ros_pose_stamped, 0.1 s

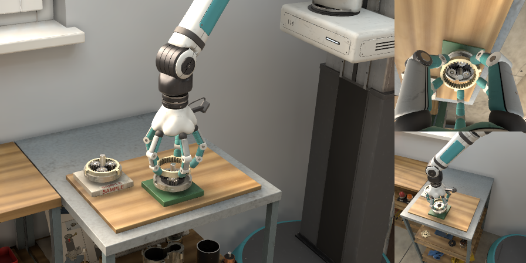R 653 184 90, 0 0 -100, 62 79 0, 76, tips 0 -47 146, 43 -14 146, 27 36 146, -27 38 146, -45 -15 146. Camera 1292 1396 812, -45 -78 -42, -87 48 4
pose: {position: {x: 0.6529, y: 0.1838, z: 0.0901}, orientation: {x: -0.328, y: -0.945, z: 0.002, w: 0.001}}
gripper: {position: 0.0763}
thumb: {thumb_x: 0.0000, thumb_y: -0.0468, thumb_z: 0.1463}
index: {index_x: 0.0430, index_y: -0.0140, index_z: 0.1463}
middle: {middle_x: 0.0265, middle_y: 0.0364, middle_z: 0.1462}
ring: {ring_x: -0.0266, ring_y: 0.0382, ring_z: 0.1463}
little: {little_x: -0.0451, little_y: -0.0147, little_z: 0.1462}

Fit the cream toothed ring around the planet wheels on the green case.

pose: {position: {x: 0.6533, y: 0.1837, z: 0.0836}, orientation: {x: -0.327, y: -0.945, z: -0.001, w: 0.000}}
gripper: {position: 0.0616}
thumb: {thumb_x: 0.0000, thumb_y: -0.0436, thumb_z: 0.1457}
index: {index_x: 0.0398, index_y: -0.0129, index_z: 0.1458}
middle: {middle_x: 0.0245, middle_y: 0.0341, middle_z: 0.1455}
ring: {ring_x: -0.0245, ring_y: 0.0333, ring_z: 0.1454}
little: {little_x: -0.0392, little_y: -0.0127, little_z: 0.1452}
